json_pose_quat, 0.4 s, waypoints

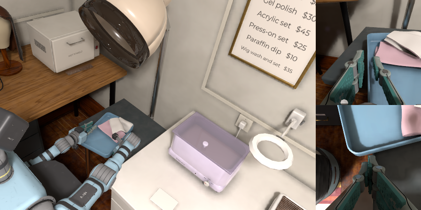R 520 71 654, -1 44 -90, 100 0 -1, 0. L 554 306 661, 94 23 -26, 24 -97 -1, 17. Camera -64 -542 1780, 62 43 -66, 66 -74 14
{"right": {"position": [0.520, 0.071, 0.654], "rotation": [0.160, -0.691, -0.688, -0.156], "gripper": 0.000}, "left": {"position": [0.554, 0.306, 0.661], "rotation": [0.076, -0.787, -0.093, -0.605], "gripper": 0.017}}

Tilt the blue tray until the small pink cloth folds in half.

{"right": {"position": [0.524, 0.060, 0.654]}, "left": {"position": [0.544, 0.304, 0.665], "rotation": [0.074, -0.790, -0.094, -0.602], "gripper": 0.022}}
